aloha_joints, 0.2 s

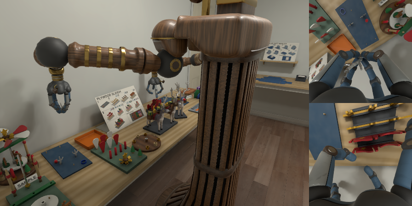R joints 59 78 -97 75 80 -80 -27, 745 -503 123, 0 0 -100, 71 71 0, 40, tips 0 -30 163, 146 0 158, 0 29 163, -144 0 159. L joints 63 100 -101 95 95 -79 -49, 700 466 289, 2 7 -100, -17 98 6, 12, tips 0 16 180, 16 0 180, 0 -15 180, -16 0 179. Torso joints 387. Base. Camera -370 929 711, 58 -74 -35, -79 -61 -2
[1.097, 1.738, -1.761, 1.656, 1.655, -1.384, -0.862, 0.06, 0.000, 0.016, 0.180, 0.016, 0.000, 0.180, 0.000, -0.015, 0.180, -0.016, 0.000, 0.179, 1.021, 1.361, -1.694, 1.313, 1.395, -1.400, -0.465, 0.20, 0.000, -0.030, 0.163, 0.146, 0.000, 0.158, 0.000, 0.029, 0.163, -0.144, 0.000, 0.159, 0.387, 0.000, 0.000, 0.000]

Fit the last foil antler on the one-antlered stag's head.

[1.112, 1.740, -1.744, 1.786, 1.654, -1.386, -0.964, 0.00, 0.000, 0.008, 0.176, 0.005, 0.001, 0.174, 0.002, -0.004, 0.174, -0.008, 0.001, 0.174, 1.022, 1.362, -1.694, 1.314, 1.395, -1.401, -0.464, 0.20, 0.000, -0.030, 0.163, 0.146, 0.000, 0.158, 0.000, 0.029, 0.163, -0.147, 0.000, 0.158, 0.386, 0.000, 0.000, 0.000]
